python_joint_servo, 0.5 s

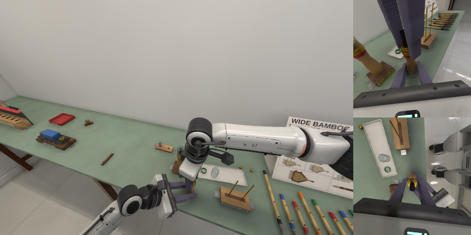R joints 86 12 -95 101 -95 85 -162, 379 10 106, 0 -1 -100, -95 32 0, 41. L joints -12 21 -26 123 37 -50 152, 379 9 24, 48 -68 -55, -82 -57 0, 34. Torso joints 390. Base. Camera 155 19 574, 78 18 -60, 22 -97 0
right.servo_j([1.503, 0.213, -1.658, 1.770, -1.659, 1.490, -2.827])
right.gripper.move(0.041)
left.servo_j([-0.216, 0.371, -0.453, 2.145, 0.643, -0.868, 2.648])
left.gripper.move(0.034)
torso.move(0.390)
base.move(0.000, 0.000, 0.000)

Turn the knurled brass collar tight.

right.gripper.move(0.027)
left.servo_j([-0.215, 0.370, -0.454, 2.141, 0.639, -0.872, 2.648])
left.gripper.move(0.024)
